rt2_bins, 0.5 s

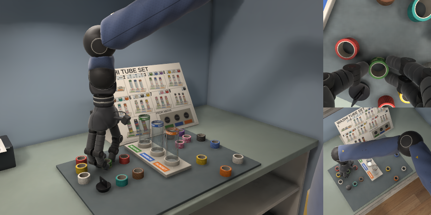R 844 87 34, 0 0 -100, -58 82 0, 26, tips 0 -25 177, 15 24 178, -15 24 178. Base. Camera 80 304 442, 84 -45 -29, -47 -88 1

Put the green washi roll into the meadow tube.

0 135 109 169 127 127 126 240 128 133 126 128 124 127 128 124 127 128 128 128
